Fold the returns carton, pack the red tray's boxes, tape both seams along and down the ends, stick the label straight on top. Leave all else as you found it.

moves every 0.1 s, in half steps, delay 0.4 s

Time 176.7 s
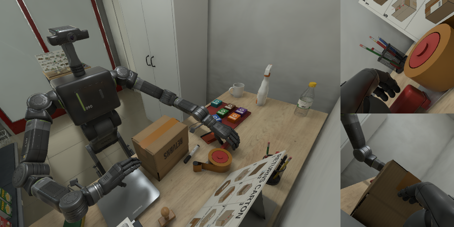C534 R438643354547573550550431553096t515488623i521606624m504606625r487607622l472604602e338628351 L556656394544588484451539578055t519489624i521418625m505420626r488419622l472417609e481627486

L457448526493536525500t501507499i500492499r500490500l500493496
L458456530491536523500m500496500
L456464534487538520500m500499500
L455472539484540518500
L457480540482540515500
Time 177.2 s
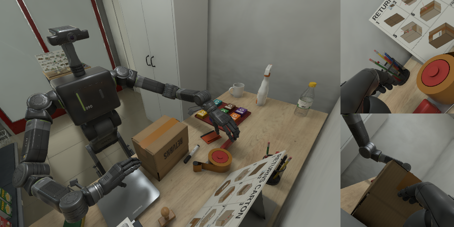C534 R438643354546573550550432554096t515488623i521606624m504606625r487607622l472603603e339628351 L548639397524594476460532586096t515511623i521398625m504396625r487396622l472398603e486618493

L457488540481540511500
R496498501 L457496542481538509500
L455502543481540507500
L453508543480540505500
L453512541480540503500
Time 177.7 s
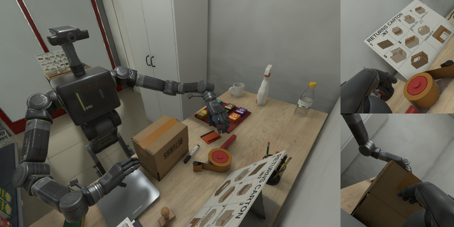C534 R438643354546573550550432554096t515488623i521606624m504606625r487607622l472603603e339628351 L538632405501592462484538591096t515513623i521394624m504394625r487393622l472396602e485618501

L451518539482540502500
L449520537482540502500
L444522536482540502500
R498498500500498500500 L442524534482542500500
L440524533484542500500
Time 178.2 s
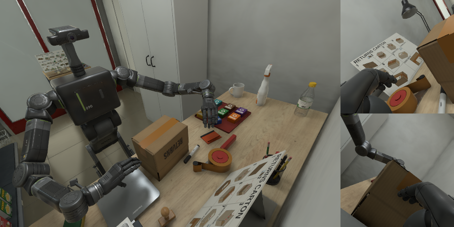C534 R438643354546573550550432554096t515488623i521606624m504606625r487607622l472603603e339628350 L527634414484585450511552585096t515513623i521394624m504394625r487393622l472396602e482623505

L437526529484542500500
L433528527486540502500
R498498502 L430526522486538502500
R508498513 L440516502490526503500
R517498524 L455506482496514503500e491510495
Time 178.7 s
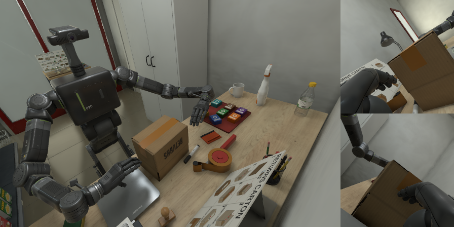C534 R438643355545573551549432554096t515488623i521606624m504606625r487607622l472603603e339628350 L514639422466578447537563569096t515513623i521394624m504394625r487393622l472396602e479628505

R515498522 L475498481e497502496
hold
hold
L496498501
hold
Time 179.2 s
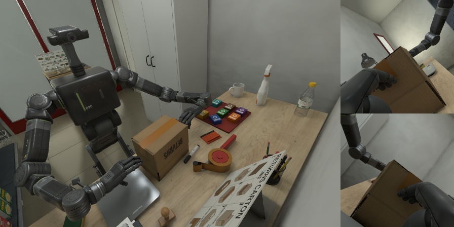C534 R440643358545573551549432554096t515488623i521606624m504606625r487607622l472603603e341629351 L500643423454573450549568554096t515513623i521394624m504394625r487393622l472396602e477632504

R503498504 L493498495
R510498513 L488498486
R512498516 L486498484
L488498489
R499492508509500505500 L492490497503500508500
R496478513520500513500 L488478500513500520500i500498499
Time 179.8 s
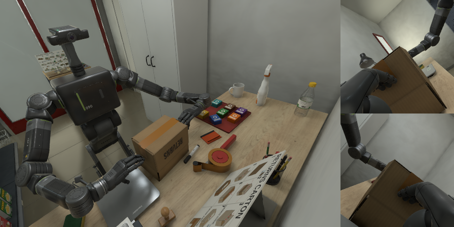C534 R441643358545573551549432554096t515488623i521606624m504606625r487607622l472603603e341629352 L500643423454573450549568554096t515513623i521394624m504394625r487393622l472396602e477633504

R494466517531502522500m500503500 L486464504519500532500i500497499
R493460519536502523500 L485460508521500537500i499495498m499497500
R491464521538502525500i500502499m500505499e495494495 L485466508522498539500i499494498m499496500
R491472521538502525500r500502499 L485472508524498539500m499495500
R491478521536502527500i500502499m499506499 L485478508524496539500i500494498
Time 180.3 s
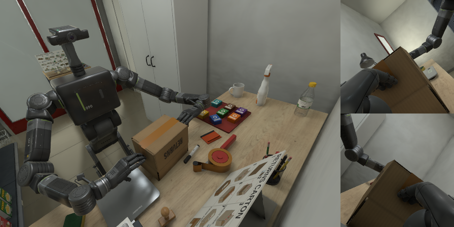C534 R442640361541570558555430546096t515488623i521604625m504604626r487606622l472603603e342629352 L497640422445570454541570558096t515513623i521398625m504396625r487393622l472396602e477632503

R491482523536504525500m500507499r501503499 L483480508523496537500i500495498
R491482523536504525500i500503499m500508499 L483484508523496537500m500495499
R491488523536504525500m500509499 L483488508525496537500
R493492521536504525500 L483492506525496537500i501498499e495500523
R493494523536506527500m501510499 L483492506525494537500i500500499m500495499
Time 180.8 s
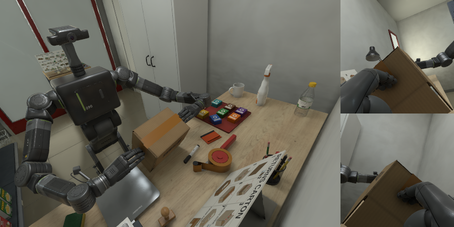C534 R439633365530557576570432522096t515488623i521603625m503603625r487606622l472603603e339629351 L494633425426556463517568571096t515513623i521394624m504395626r487393622l472396602e477632505

R493492523536506527500m501510499 L483492506525494537500i500501500
R493494523536506527500r500499500 L483494506525494537500i500503501m500494499
R493494521534506528500m501510499e479516511 L483496506525494537500i500504502m500493500
R495498523534508528500m501510499e477516509 L482498504527494535500i500506502
R495498523532508528500 L482498504527494535500i500504502m500492500
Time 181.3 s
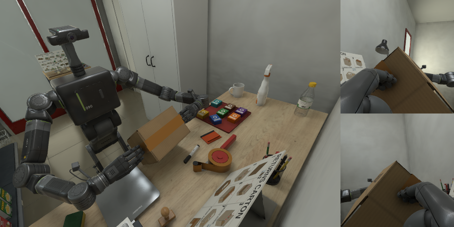C534 R438631369526540588583444501096t515488623i521604625m503604625r488608621l472603603e334632352 L492631427414540468496557582096t515513623i521394623m504396625r487393622l472396602e475633511

R495500523532508528500 L482500502527494535500i500498500m500491499
R497498523534506528500 L484498502529494534500i500495499m499490499e486504528
R497496523534506530500m501506499e481508507 L484498502529494534500m499489499e485502526
R499496522532506530500 L484496502529494532500
R499496522530506530500m501503499 L484496500529494532500m499489498
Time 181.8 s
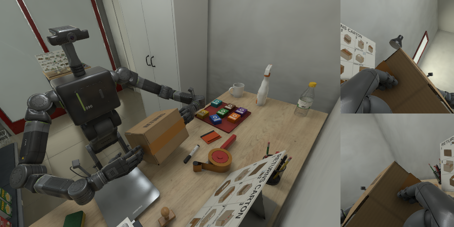C534 R437630372528520594592466480096t515488623i521604625m504608625r488607621l472603603e327634354 L490630429407520468476535591096t515513623i521399626m504397626r487393622l472396602e473633519

R501496522530506530500 L484494500531494532500e489496526
R501494522530506530500m502501500 L486496498531494532500
R503492520530506530500m502501501 L488494498531494532500m500496500
R504494518531506532500m502500501 L487494496531494532500m500498501
R506494515531506532500 L487494496530494530500m500500501
